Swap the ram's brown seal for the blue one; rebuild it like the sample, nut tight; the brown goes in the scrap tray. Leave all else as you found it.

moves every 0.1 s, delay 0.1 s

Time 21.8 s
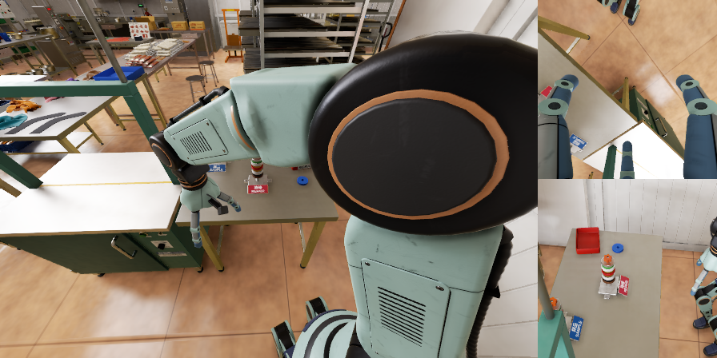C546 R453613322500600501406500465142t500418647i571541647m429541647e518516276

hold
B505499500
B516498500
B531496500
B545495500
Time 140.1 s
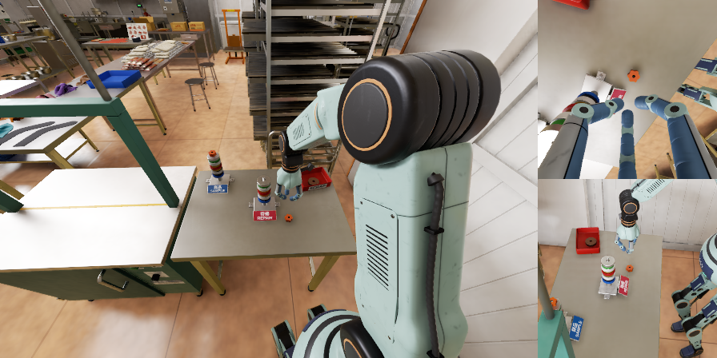C546 R514636362500600501496501400014t500486646i517510646m491505646e530522295

Rt500504500i496498500m504498500
R500500500t500505500i495497500m505497500
Rt500505500i495497500
Rt500501500i497498500m498501500
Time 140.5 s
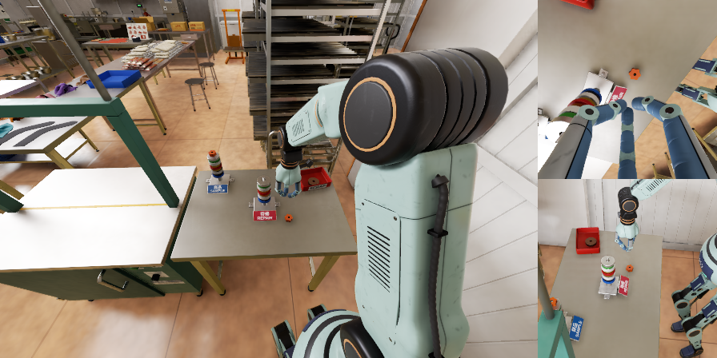C546 R513635362500600500496500400004t500491647i512507647m495503648e530521294

R501505500500501500500t500484500i509505500m484509499
R503511499500502500500t500476499i517510500m477513499
R505519497500504500500i516509500
R506525496500506500500
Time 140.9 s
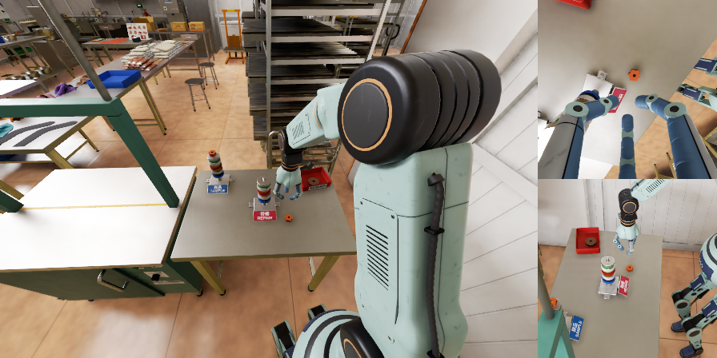C546 R514638362500600500494500400035t500473647i522513647m479512647e530522295

R507528496500506500500
R507530495500506500500
R507530496500506500500t500499500
R506531496500505500500
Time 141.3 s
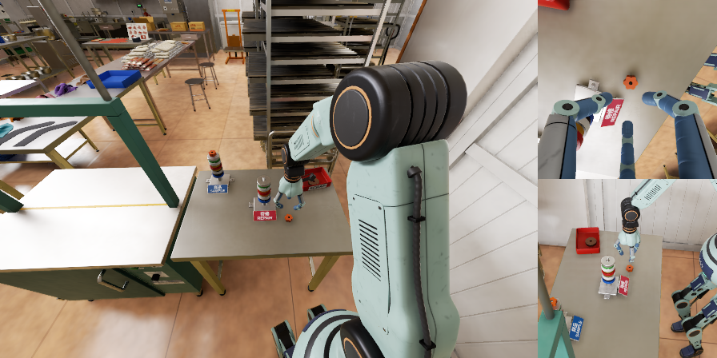C546 R517651360500600500485500401049t500468646i528516647m472517647e530525300

R503531498500503500500
R501530499500502500500
R501526499
R501519499
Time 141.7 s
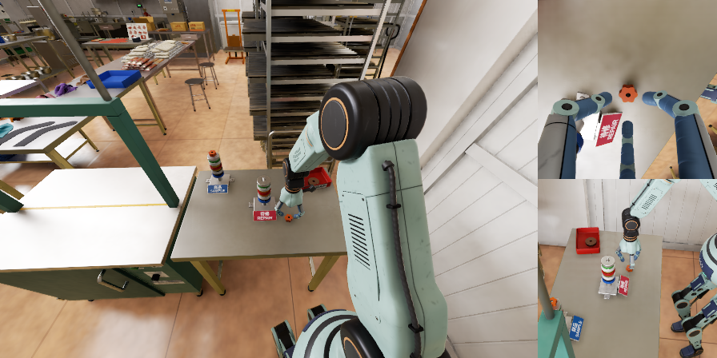C546 R518665359500600500480500402050t500467646i528516647m471517647e528532309

R500511500
R500504500
hold
hold
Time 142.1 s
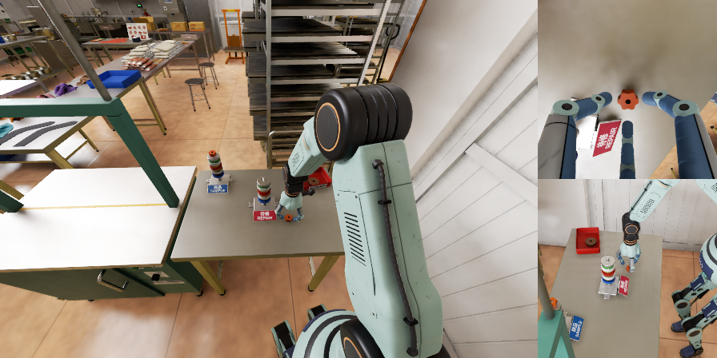C546 R518668359500600500480500402050t500467646i529516647m471517647e528534311

hold
R500506500t500508500i492496500m507495500
R500512500t500512500i489494500m511494500
R500514500t500512500i489494500m511494500
R500513500t500504499i494496498m506497498
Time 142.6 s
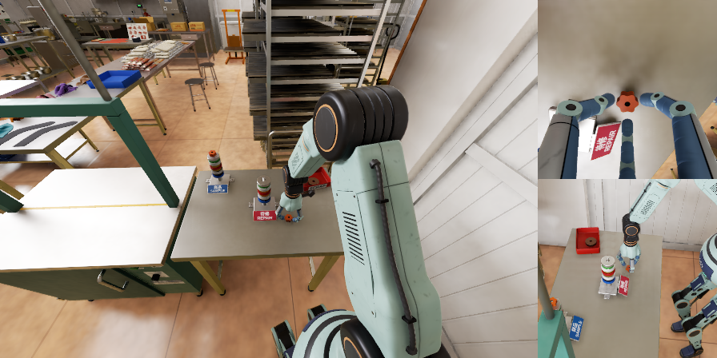C546 R518670359500600500480500402037t500474647i523513647m477514647e528535313

Rt500514494i481489490m518489490
R500503500t500523488i472483481m528483481
Rt500529483i465480473m535480473
Rt500530482i464480471m536480472
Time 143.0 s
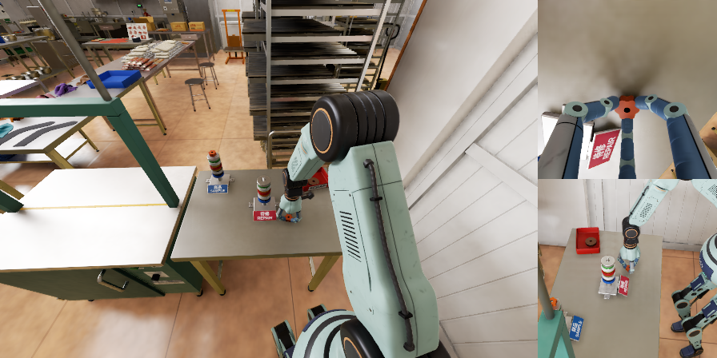C546 R518674359500600500481500402024t500480645i517510646m483510645e527537314

Rt500529482i465480472m535480472
hold
Rt500528483m535480473
hold
R500498500500499500500i465479471m535479471
R500493500
R500485500500499500500
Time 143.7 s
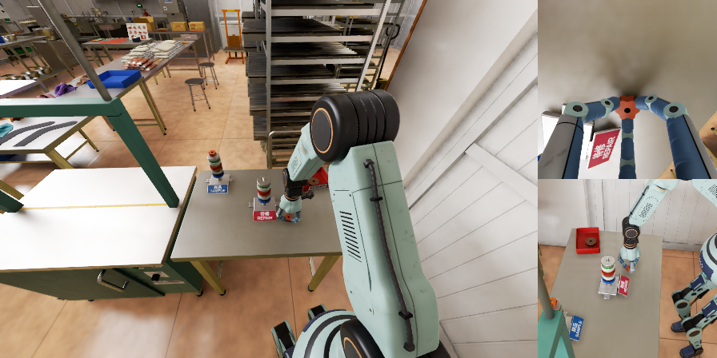C546 R518673359500600500481500402024t500480645i517510646m483510645e527537314

R500476500500498500500
R500464501500496500500
R498454502500494500500
R496449503500493500500
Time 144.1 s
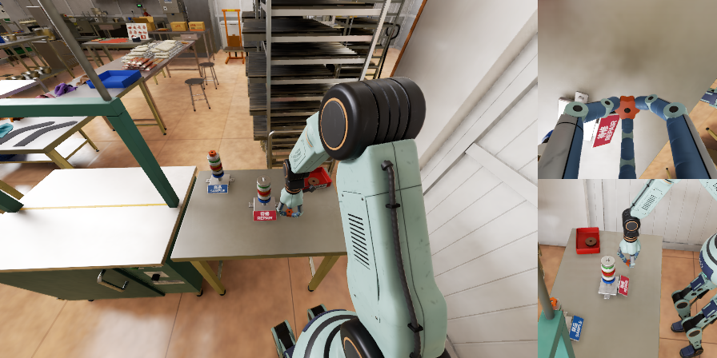C546 R518658359500600500487500401024t500480645i517510646m483510645e529528305

R493450505500493500500
R490450508500493500500
R487452510499493500500
R481455514499492500500
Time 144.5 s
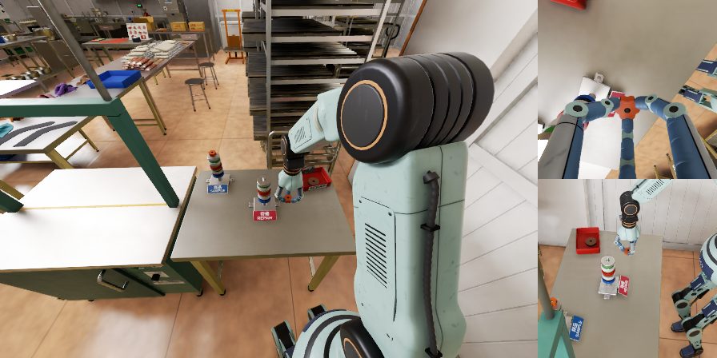C546 R514636362500600500498500400024t500480645i517510646m483510645e530521295

R475460519500492500500
R469469524500492500500
R464479527500492500500
R463491527500493500500
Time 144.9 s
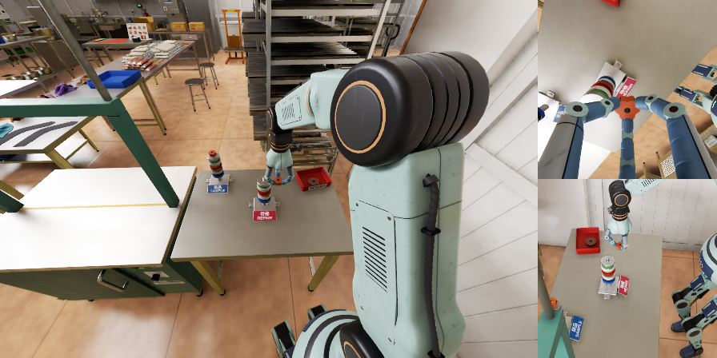C546 R504622371500600500508500400024t500480645i517510646m483510645e528522295

R466500524500495501500
R478507516500496501500
R490510508
R497507503
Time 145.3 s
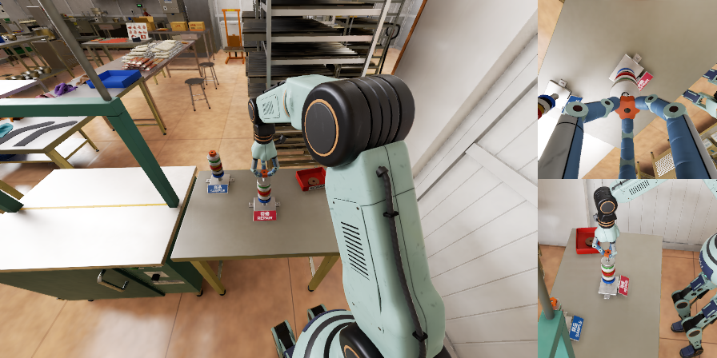C546 R492623379500600500516500401024t500480645i517510646m483510645e522529303

hold
R500500500
Rt500529482m535479472
hold
R501503499
R501506499
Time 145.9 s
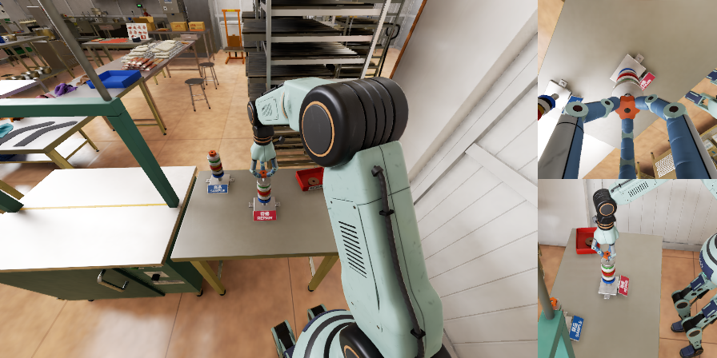C546 R491625380500600500516500401024t500480645i517510646m483510645e521530305

R501507500
R500507500
R500507500
R500507500
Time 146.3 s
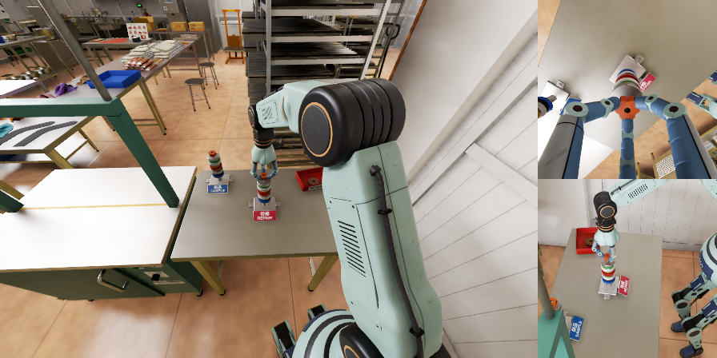C546 R491627379500600500516500401024t500480645i517510646m483510645e521531305

hold
hold
R500502500500509500500
R500502500500521500500
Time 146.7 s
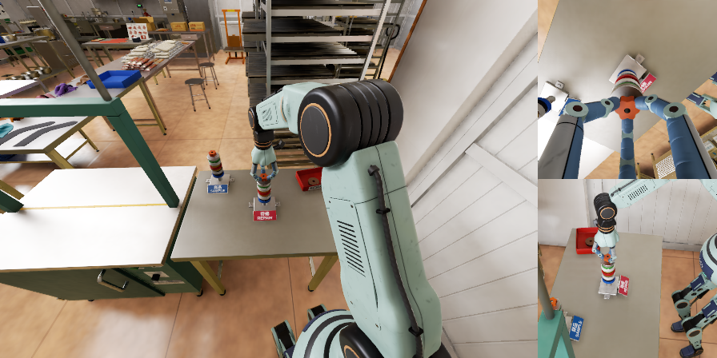C546 R491629380500600500511500401024t500480645i517510645m482510645e521531306

R500502500500536500500
R500502500500548499500
R500502500499554499500
R500502500499555500500
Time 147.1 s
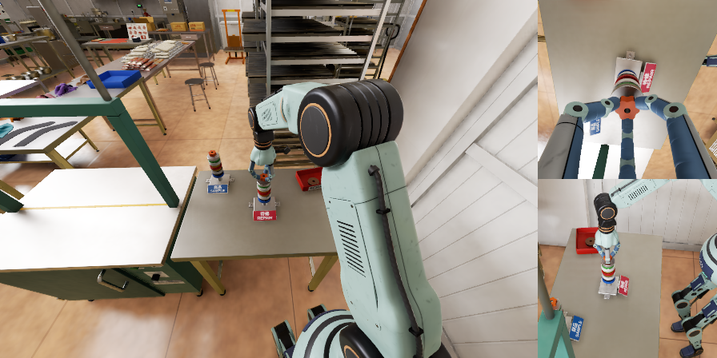C546 R491629380500600500449500414024t500480645i517510645m483510645e521531306

R500502500500554500500
R500502500500555499500
R500502500500555499500
R500502501500555499500
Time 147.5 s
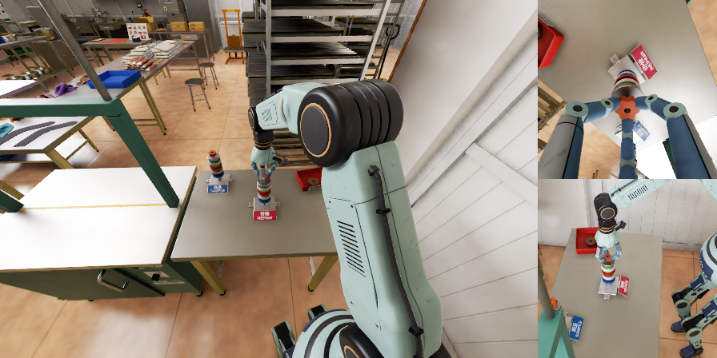C546 R491629379500600500405500467024t500480645i517510645m483510645e521531306

R500501501500555500500
R500501500499555500500
R500502500499555500500
R500502501500555499500
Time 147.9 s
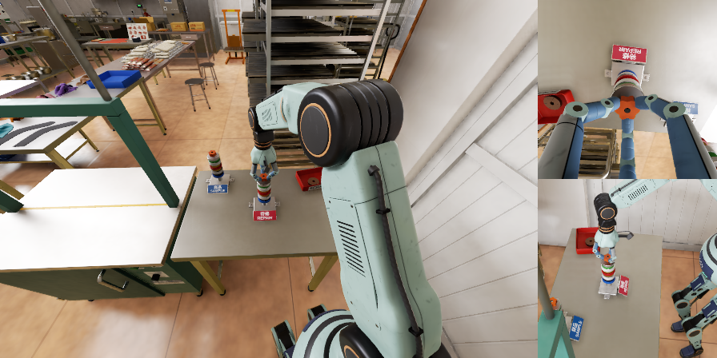C546 R491629379500600500411500546024t500480645i517510645m483510645e521531306

R501501500500555499500
R501501500500554500500
R501501501499554500500
R501501500499554500500
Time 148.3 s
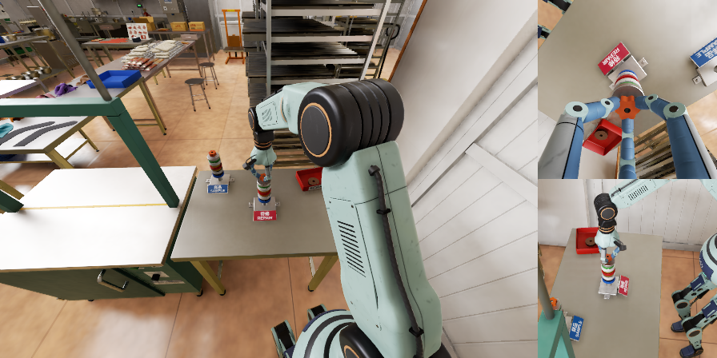C546 R491629380500600500483500599024t500480645i517510645m483510645e521531306

R500501500500553499500
R500501500500554499500
R501501500500554500500
R501501500500554500500
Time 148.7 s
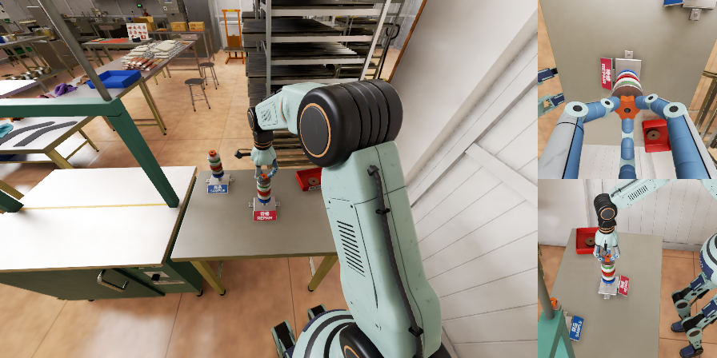C546 R491629379500600500551500586024t500480645i517510645m483510645e521531306

R501501500499554500500
R501501500499555500500
R500501500500554500500
R500501500500554499500
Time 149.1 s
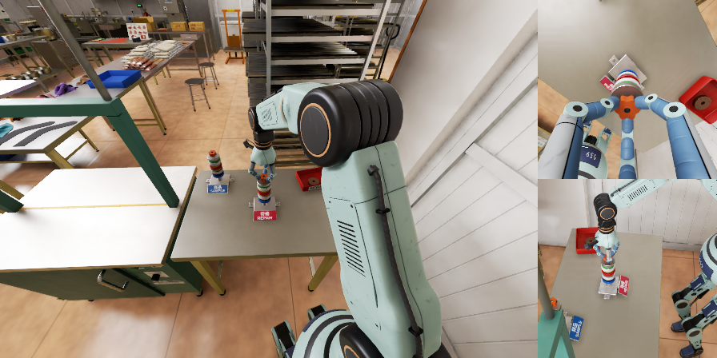C546 R491629380500600500599500512024t500480645i517510645m483510645e521531306

R501501500499554500500
R501501500500554500500
R500501500500554499500
R500501500500550500500
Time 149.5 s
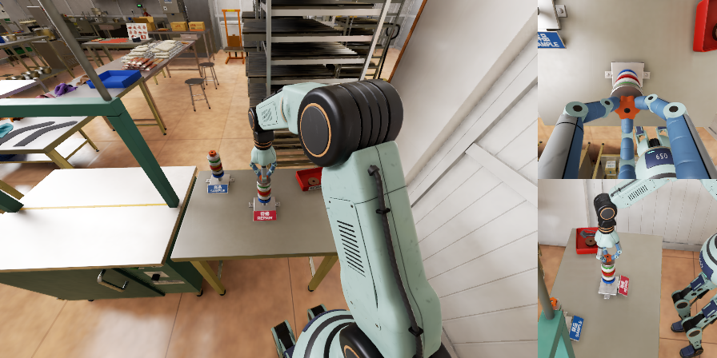C546 R491629380500600500578500437024t500480645i517510645m483510645e521531306

R500501500500531500500
R500501500500512500500
hold
hold
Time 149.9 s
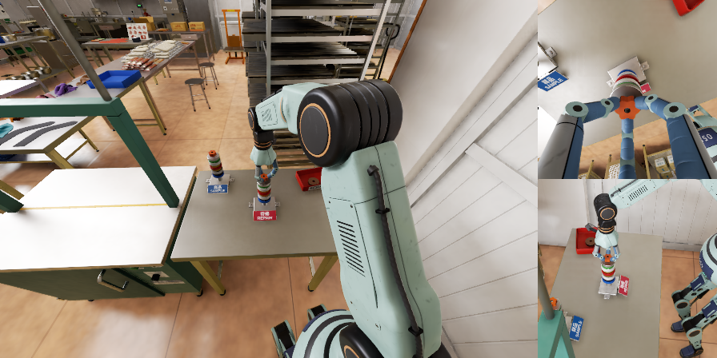C546 R491629380500600500556500417024t500480645i517510645m483510645e521531306

R500500500t500523487i471484480m528483481
Rt500508496i489494495m511493495
Rt500499500i501500500m499500500
Rt500497500i502501500m498501500
Rt500496500i504502500m496502500
R500500500500498500500t500492500i508505500m493504500
R500500500500493500500t500493501m493504501
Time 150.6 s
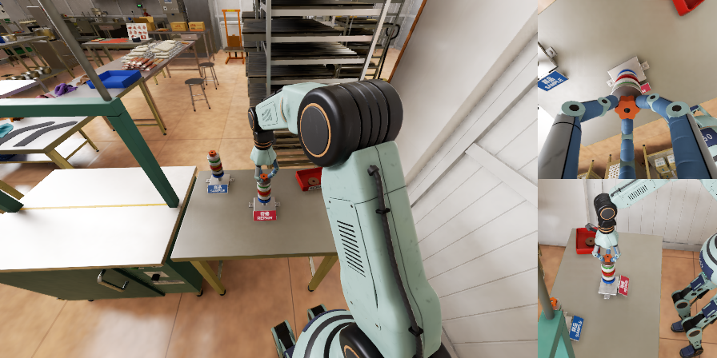C546 R491629379500600500557500418032t500475645i521512646m479512646e521531306

R500500500500485500500t500496501m496503501
R500500500500469500500i501501501
R500500500500455500500
R500500500500449501500
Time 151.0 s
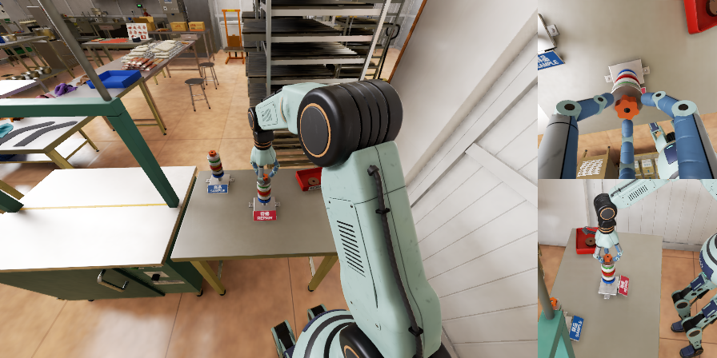C546 R491629379500600500586500450045t500470646i526515647m474515647e521531306

R500500501500447501500
R500500501500447500500
R500500500500448500500
R500500500500448501500
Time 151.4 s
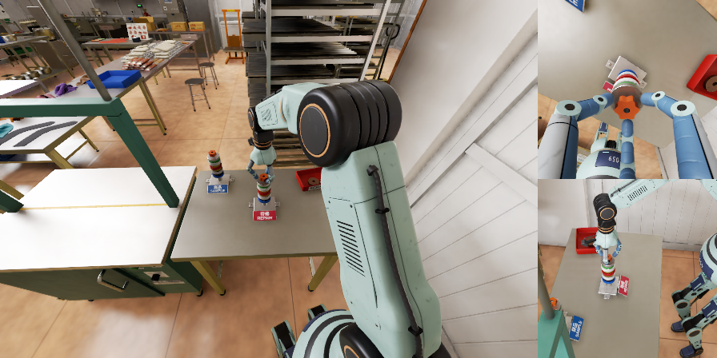C546 R491629380500600500599500516044t500470646i526515647m474515647e521531306

R500500500500447501500
R500500500500447500500
R500500500500448500500
R500500500500447501500
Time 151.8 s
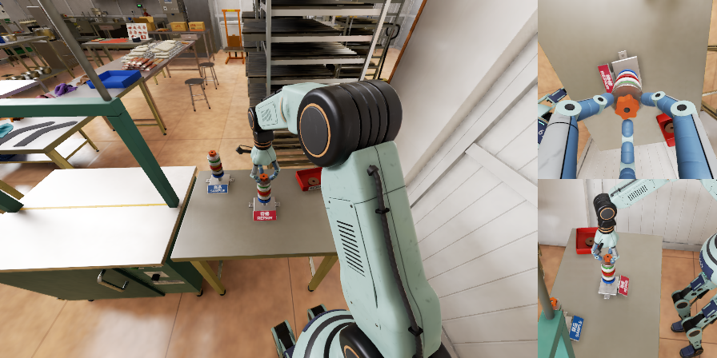C546 R491629380500600500558500581044t500470646i526515647m474515647e521531306

R500500500500447501500
R500500500500448500500
R500500500500448500500
R499500500500447500500
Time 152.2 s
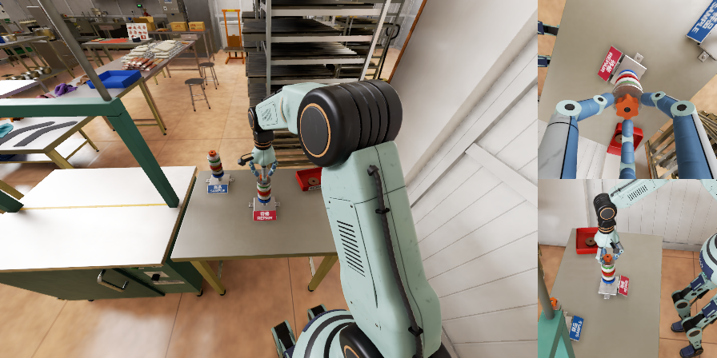C546 R491629380500600500484500599044t500470646i526515647m474515647e521531306

R500500500500447501500
R500500500500448501500
R500500500500448500500
R500500500500448500500
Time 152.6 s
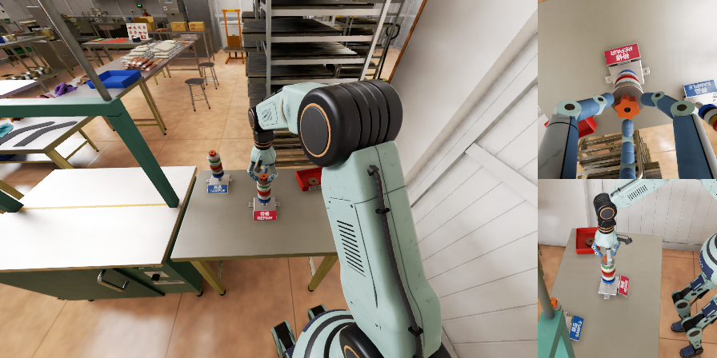C546 R491629380500600500414500550044t500470646i526515647m474515647e521531306

R500501500500447500500
R500500501500447501500
R500500500500447501500
R500500500500447500500
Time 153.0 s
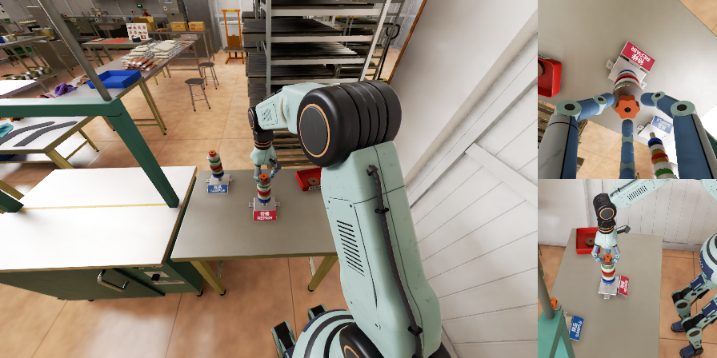C546 R491629380500600500401500483044t500470646i526515647m474515647e521532306

R500500500501447500500
R499500500501447501500
R500500500500451501500
R500500500500469500500
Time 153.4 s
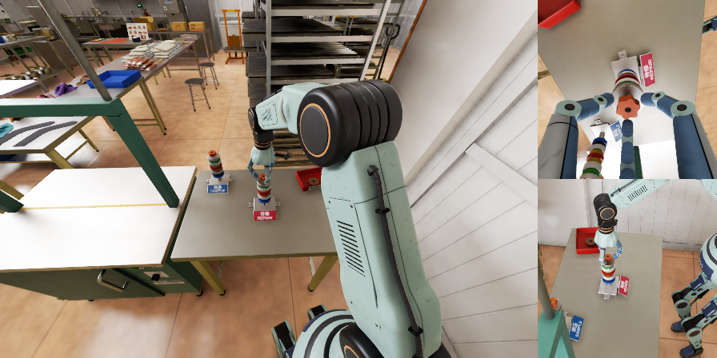C546 R491629380500600500449500414044t500470646i526515647m474515647e521531306

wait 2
R500500500500500500500
hold
Rt500506500i494497500m505497500
R500501500t500512500i490494500m510494500
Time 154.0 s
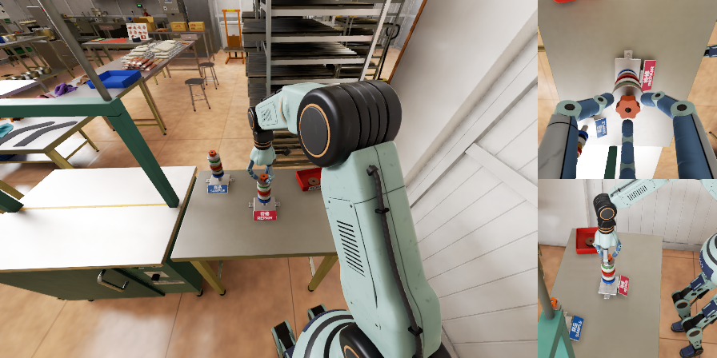C546 R491629380500600500458500409044t500470646i526515647m474515647e521531306

Rt500503499i495497498m505497498
R500501500t500514494i481489491m519489491
Rt500523487i470483479m529483480
Rt500522489i471483481m527484482
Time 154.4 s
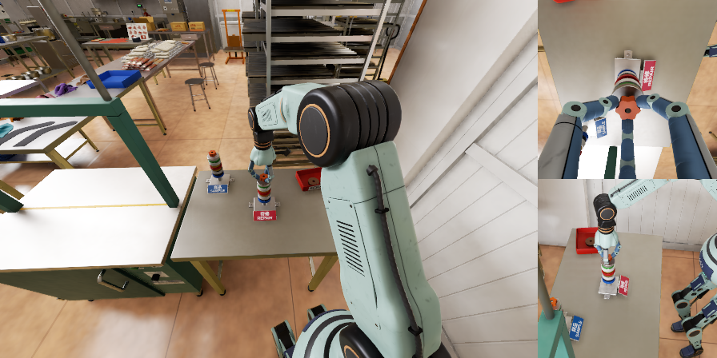C546 R491629380500600500457500410027t500479645i519511646m482511645e521532306

R500500500500504500500
R500500500500522500500
R500500500500542500500
R500500500500552500500t500522488i470483479m528484480
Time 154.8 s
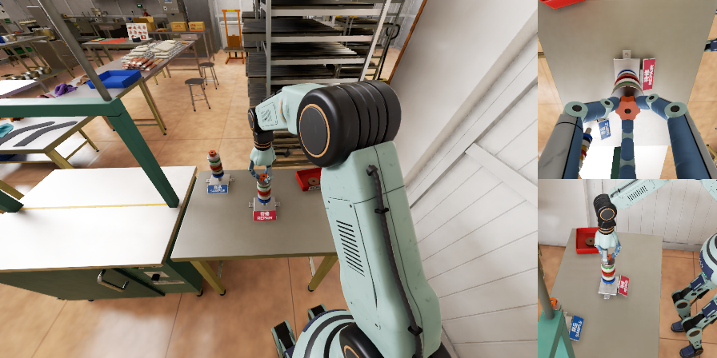C546 R491629380500600500439500421024t500480645i518510646m483510645e521532306

R500500500500554499500t500525486i467481475m531482477
R500500500499554499500t500528484i464480471m534480473
R500500500499554500500t500529482i462479469m535479471
R500499500500554500500
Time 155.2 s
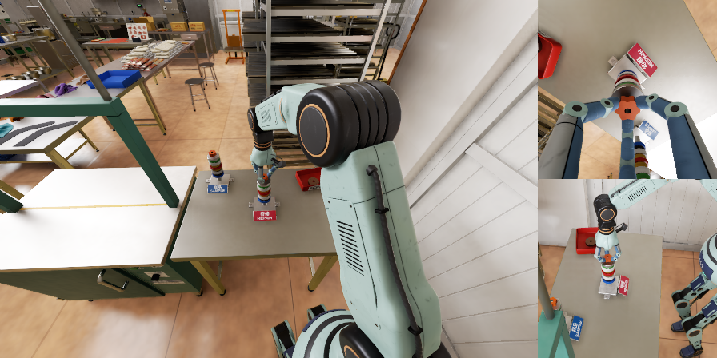C546 R491629380500600500402500479024t500480645i518510645m483510645e521532306

R499499500500554500500
R499499500500554500500
R500499500500554499500
R499500500500554499500
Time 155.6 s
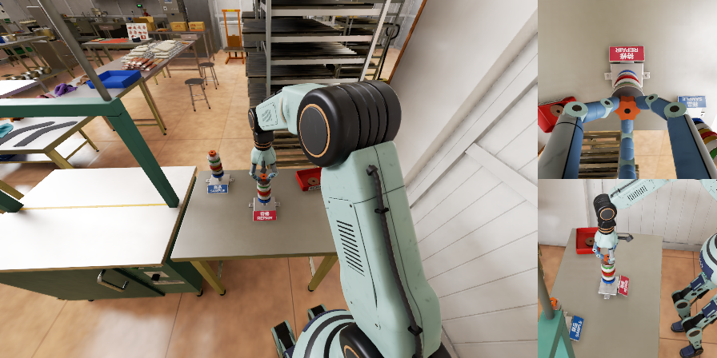C546 R491629380500600500418500557024t500480645i518510645m483509645e521532306

R499500501500554500500
R500499501500554500500
R499499501500554500500
R499500501500553500500
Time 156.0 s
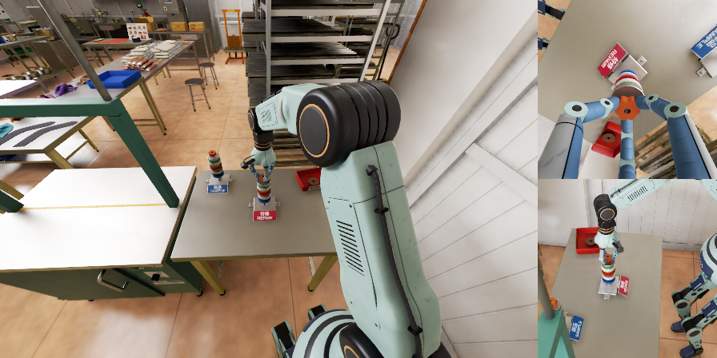C546 R491629380500600500494500600024t500480645i517510645m483509645e521532306

R499499501500554500500m536481471
R499499501500554500500
R499499501500554499500
R499499501500555499500
